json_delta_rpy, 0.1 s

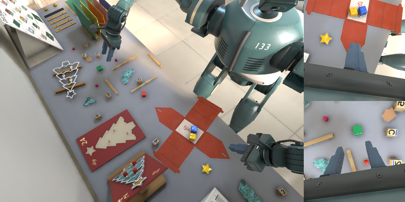R 391 -507 84, 45 -13 -88, -27 -96 0, 46. L 391 184 112, 5 -62 -79, -100 -6 -1, 0. Base. Camera 713 161 816, -33 -38 -86, -69 73 -6

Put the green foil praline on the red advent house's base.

{"right": {"position": {"x": -0.2, "y": -3.8, "z": -0.7}, "rotation": {"roll": 0.1, "pitch": 0.1, "yaw": -0.3}}, "left": {"grip": 0.02}}
